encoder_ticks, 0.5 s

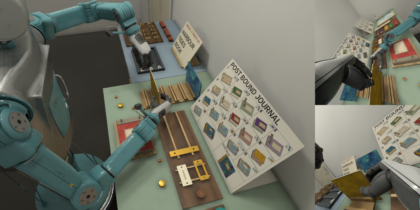R joints 30 18 -36 95 63 -25 42, 542 28 85, 2 97 -26, 100 0 5, 20, tips 15 29 125, 21 64 125, 4 65 125. L joints 88 45 -66 113 82 -71 10, 493 111 208, 0 0 -100, -57 82 0, 6, tips 15 -36 125, 21 -57 125, 4 -57 125. Torso joints 258. Base. Camera 368 -622 781, 17 65 -74, 97 -25 1
2389,2253,1638,3125,2763,1758,2527,20,15,29,125,21,64,125,4,65,125,3049,2562,1295,3329,2979,1243,2162,6,15,-36,125,21,-57,125,4,-57,125,258,0,0,2048

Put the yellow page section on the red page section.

2389,2251,1639,3124,2761,1758,2528,9,15,35,125,21,58,126,4,60,125,3049,2562,1295,3329,2979,1243,2162,6,15,-36,125,21,-57,125,4,-58,125,258,0,0,2048
